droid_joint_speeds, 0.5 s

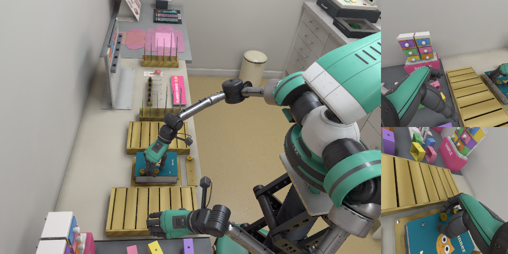R joints 55 49 -61 88 71 -51 -8, 559 -191 35, -1 -1 -100, 77 64 -2, 31, tips 15 24 124, 23 70 125, 6 70 125, -10 40 63, -21 38 57. L joints 31 24 -14 107 44 -77 37, 547 114 171, 1 -56 -83, -100 0 -1, 96, tips 15 12 123, 21 -106 124, 4 -106 125, -13 -107 122, -28 -104 102. Torso joints 301. Base. Camera 640 631 1001, -18 -73 -65, -98 16 9

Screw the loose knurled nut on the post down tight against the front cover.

[0.23, -0.45, 0.10, -0.93, 0.83, -0.82, -2.12, 0.80, 0.000, 0.012, 0.000, 0.000, -0.010, 0.000, 0.000, -0.014, 0.000, 0.000, 0.000, 0.002, 0.000, 0.001, 0.002, 0.00, 0.00, 0.00, 0.01, 0.00, 0.00, 0.00, 0.00, 0.000, 0.000, 0.000, 0.000, 0.000, 0.000, 0.000, 0.000, 0.000, 0.000, 0.000, 0.000, 0.000, 0.000, 0.000, 0.000, 0.000, 0.000, 0.000]
